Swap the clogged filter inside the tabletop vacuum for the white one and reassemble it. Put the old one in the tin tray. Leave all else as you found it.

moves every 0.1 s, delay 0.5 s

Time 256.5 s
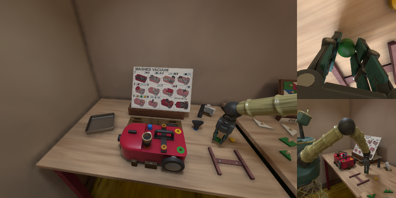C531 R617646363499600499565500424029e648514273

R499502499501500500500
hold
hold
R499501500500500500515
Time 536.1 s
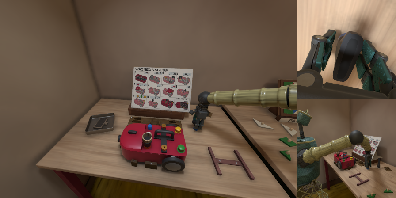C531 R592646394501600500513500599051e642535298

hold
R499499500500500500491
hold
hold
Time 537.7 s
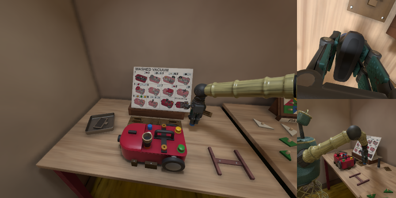C531 R578628389501600501513499599034e638525295

R454484486
R453489486
R452492486e476489510
R451494486
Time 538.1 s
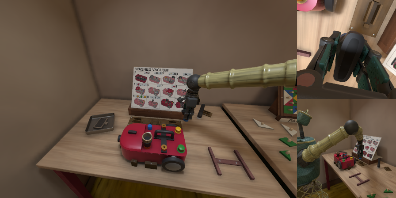C531 R563613385501600501513499599034e631515295

R451496486
R451498486e472492511
R451499485e472494512
R452500486
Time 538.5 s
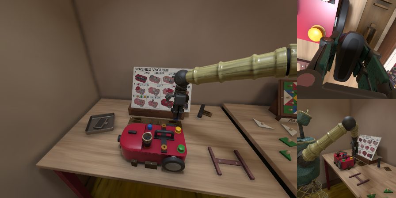C531 R543606379501600500513499599034e622508297

R455500487
R465504489
R478508493
R491506498
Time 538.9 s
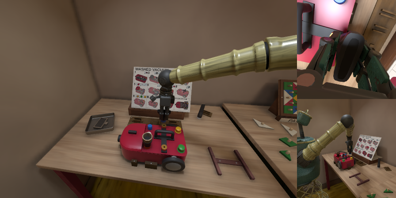C531 R521605373501600500513500599034e609503302

hold
R500500500
hold
hold
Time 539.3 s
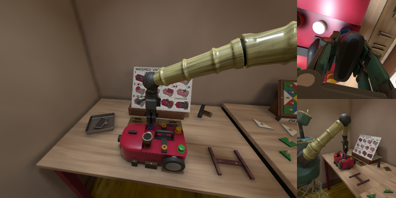C531 R503606367501600500513500599034e594500307

hold
R501501500
R501503499e504505502
R500505499500500501500e504506503
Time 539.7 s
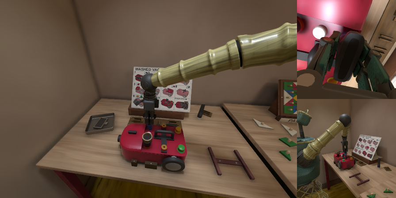C531 R502607367501600500513500599034e594500308

R500506500
R500505500
R500506500
R500507500
R500498500500500500500
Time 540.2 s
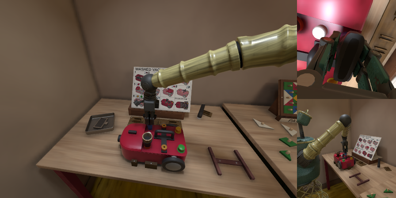C531 R503608367501600500513500599034e594501308

hold
R499496500
hold
hold
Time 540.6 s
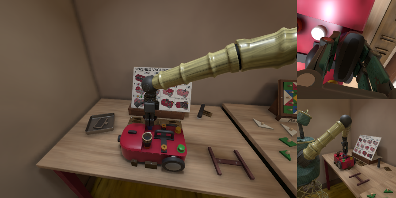C531 R503611367500600500513500599034e595502309

hold
R499498501
R498496502
hold
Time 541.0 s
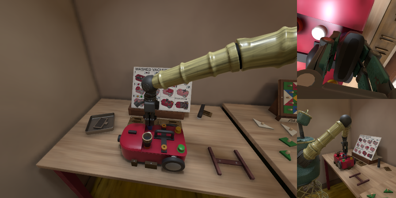C531 R503609367500600500513500599034e594501308

hold
R500499500
hold
hold
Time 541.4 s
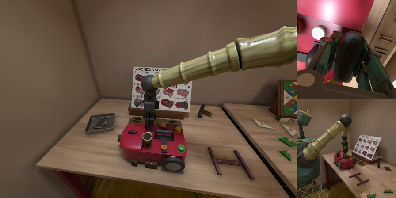C531 R502608368500600500513500599034e594501308

R500500500
R500501500
R500503500500499501500
R500505500
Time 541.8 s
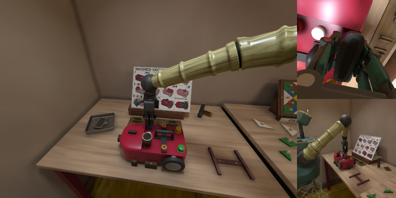C531 R502608368500600500513500599034e594501308

R500507500
R500500500
hold
hold
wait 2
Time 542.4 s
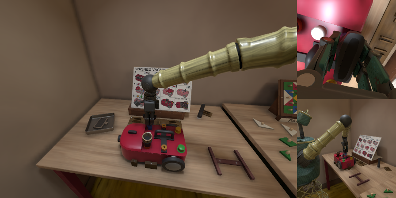C531 R502609368499600500512500599034e594502309

hold
R500499498
R501498496
hold
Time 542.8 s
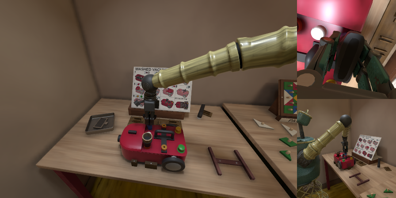C531 R502609368499600500512500599034e595501308

hold
hold
hold
R500502499
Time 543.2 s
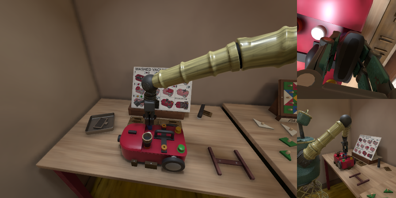C531 R502609367499600500512500599034e595501308

R500504499500501499500
R500506500
R499505500
R499505499
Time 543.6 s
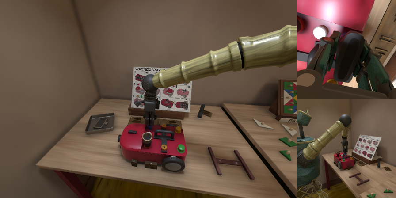C531 R503608367499600500512500599034e595501308

R500505499
R500506500
R499506500
R499505500
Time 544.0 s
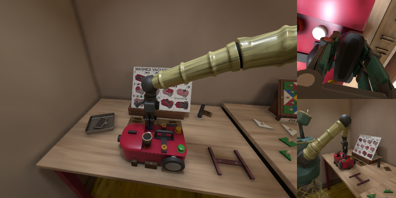C531 R503610367500600500513500599034e594501308

R500505499
R500505499
R500505500
R500504500
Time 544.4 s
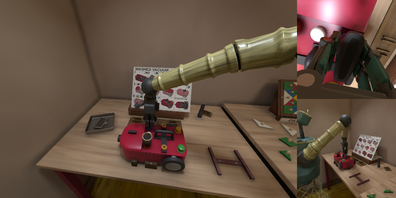C531 R503613367500600500513500599034e593502309

R500500500
hold
hold
hold
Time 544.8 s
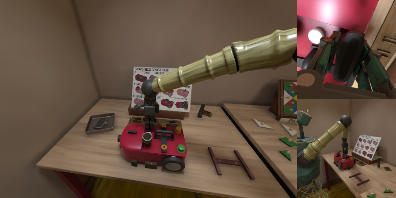C531 R503615367500600500513500599034e593502309

hold
hold
R500500500500500500515
hold
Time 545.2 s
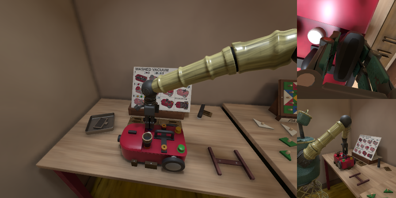C531 R503615367500600500513500599034e593502310

hold
hold
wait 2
R499489499
R500477500500500500490
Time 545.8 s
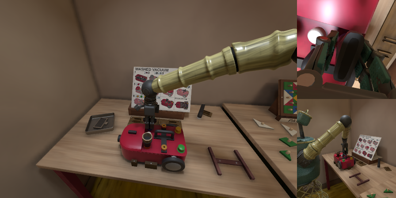C531 R503615367500600500513500599049e593502310

R502466500
R506462501e510489486
R522470506e520495486
R540482512e529501486
R549487515e533504485
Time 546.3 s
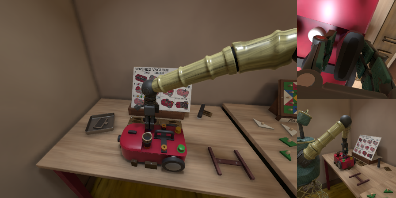C531 R503613366500600500513500599049e593501309

R549488514e532505486
R547488513e530505485
R547488514e528506485
R548488514e526506486
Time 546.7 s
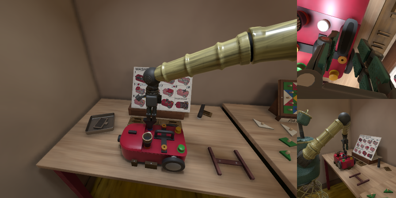C531 R507599368500600500513500599039e599497303

R549488515e524506486
R547488514e522506487
R547488514e521507487
R547488514e520507488
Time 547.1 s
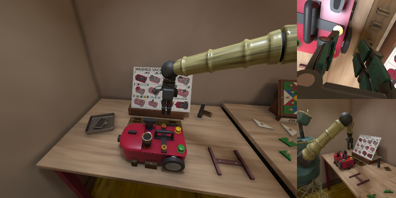C531 R529593374500600500513500599039e613499296

R548488514e518507489
R548488514e516507490
R547488513e515507491
R547488514e513507493
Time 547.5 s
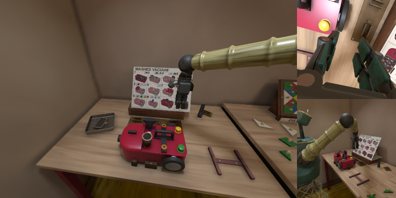C531 R550588380499600500513500599039e624502290

R546488516e510507496
R542489524e504508504
R535489532e496509514
R529491539e489510523
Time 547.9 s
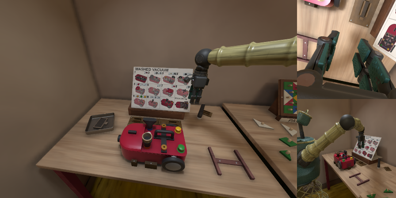C531 R571583386499600500513500599039e632506285

R525494544e484513529
R524498545e481515532
R523505543e481517532
R517521533e488520526
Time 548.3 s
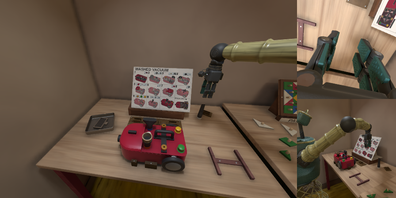C531 R594577396499600500513500599039e636511285

R510538522e496522518
R506548513e502521512
R503550508e506521508
R501551505e507521507
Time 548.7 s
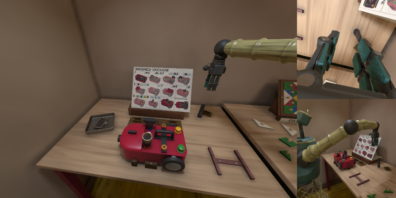C531 R606575414499600499513501599039e629517299

R501549504e505520507
R501539503e503516506
R500527502e503512504
R499513501
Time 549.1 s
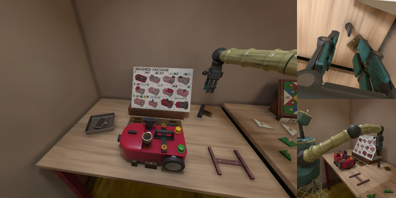C531 R611589423499600499513501599039e628525304

hold
hold
hold
hold
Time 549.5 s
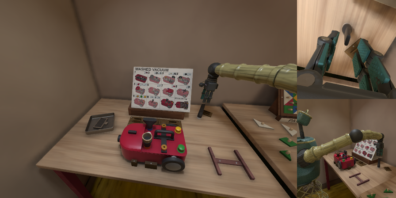C531 R612611425500600500513500599039e631535308

R500506500
R500513500
R500517500
R500517500
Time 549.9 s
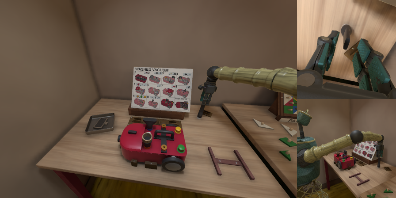C531 R612614425500600500513500599039e631535308

R500516500
R499514500
R499508500
R500502500
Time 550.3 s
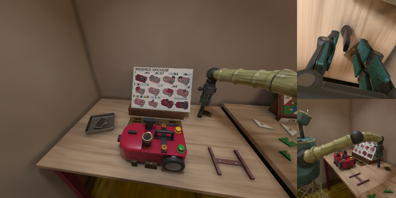C531 R612617425500600500513500599039e631536308

hold
R499499500500500499469
hold
R499500500500500500500
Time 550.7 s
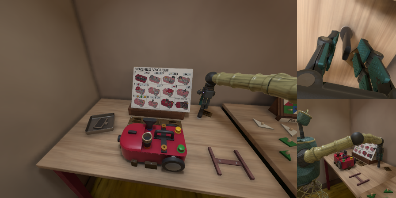C531 R612624425500600500513500599039e631539309

hold
hold
hold
R500500500500500500497
hold
